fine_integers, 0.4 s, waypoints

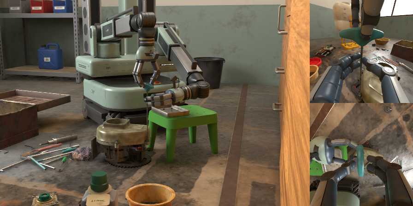R 659 -237 347, 0 0 -100, 10 -100 0, 25, tips 0 -22 146, 12 21 147, -12 21 147. L 660 -228 277, -8 -99 -11, -100 8 0, 1, tips 0 9 146, 12 -8 147, -12 -8 147. Camera 1989 -900 585, -87 45 -21, 46 89 0
65889,-23720,34728,-31354,-1532,64,2525,0,-2171,14577,1152,2073,14679,-1151,2055,14669,65986,-22834,27687,12229,-13311,10962,51,0,916,14573,1152,-842,14692,-1151,-849,14671

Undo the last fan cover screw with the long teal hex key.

65875,-23655,34411,-31360,-1446,53,1789,0,-1571,14577,1152,1573,14679,-1151,1555,14669,65998,-22862,27645,12229,-13307,10967,48,0,616,14473,1151,-642,14592,-1151,-649,14571
